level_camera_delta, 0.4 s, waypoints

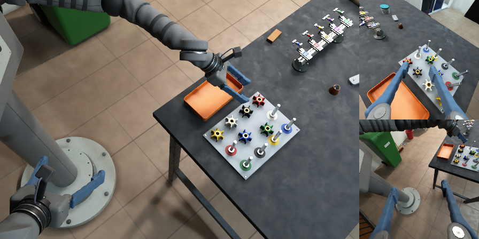R -221 708 218, 14 67 73, 97 4 -22, 124. L 260 893 568, 75 65 -14, -17 -1 -99, 59. Camera 1846, 4 89 45, 100 -4 0

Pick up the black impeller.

R500500500500500500500 L537561487501489499500
